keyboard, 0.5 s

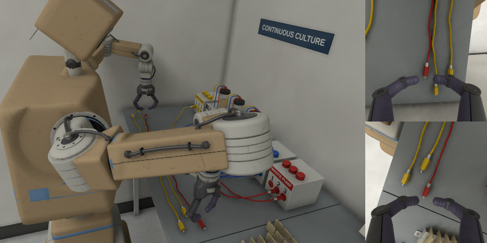R 101 592 559, 0 100 0, 71 0 70, 25, tips 0 -21 130, 0 20 130. L -153 592 1261, 0 100 -1, -95 0 -32, 25, tips 0 21 130, 0 -20 130. Base. Camera 635, 3 46 89, 100 -7 0

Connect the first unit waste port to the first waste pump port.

R> f12 w3 e6 L> a1 f18 s1 x1
